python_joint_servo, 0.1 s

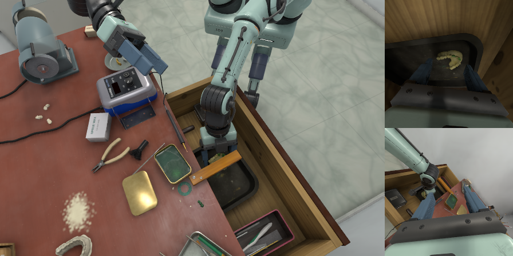R joints 30 33 43 63 28 60 42, 522 -133 972, 37 86 -35, 68 0 73, 71. L joints -34 73 -53 41 15 55 42, 575 52 677, 31 18 -93, -50 87 0, 77. Torso joints 165. Camera 803 75 1343, -40 -19 -90, -34 94 -4
right.servo_j([0.530, 0.569, 0.754, 1.105, 0.489, 1.049, 0.734])
right.gripper.move(0.071)
left.servo_j([-0.595, 1.270, -0.926, 0.713, 0.257, 0.956, 0.731])
left.gripper.move(0.077)
torso.move(0.165)

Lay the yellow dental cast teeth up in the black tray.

left.servo_j([-0.675, 1.167, -0.944, 0.774, 0.229, 1.020, 0.723])
